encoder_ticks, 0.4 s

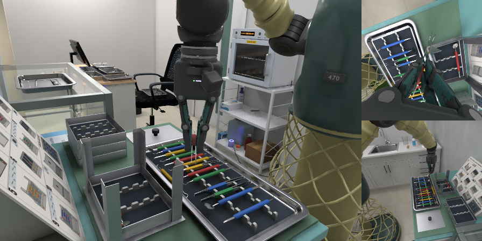R joints 130 18 38 98 -50 -56 6, 784 -69 175, 1 0 -100, 68 -73 0, 9. Torso joints 661. Camera 1110 223 375, -66 -67 -35, -72 69 3
3528,2254,2484,3158,1478,1416,2117,9,661

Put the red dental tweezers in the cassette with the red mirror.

3444,2320,2528,3037,1418,1336,1714,6,660
